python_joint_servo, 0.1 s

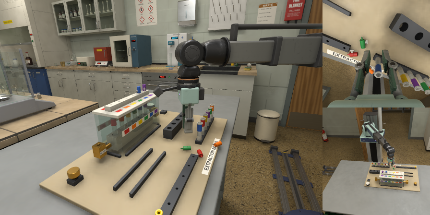R joints -34 91 117 117 0 -91 4, 624 390 948, 0 0 -100, 51 -86 0, 26. Torso joints 677. Base. Camera 457 888 1193, 44 -84 -32, -89 -45 -3
arm.servo_j([-0.596, 1.584, 0.117, 0.117, 0.001, -1.581, 0.064])
arm.gripper.move(0.026)
torso.move(0.677)
base.move(0.000, 0.000, 0.000)

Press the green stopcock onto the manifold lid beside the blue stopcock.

arm.servo_j([-0.629, 1.562, 0.116, 0.116, 0.001, -1.559, 0.157])
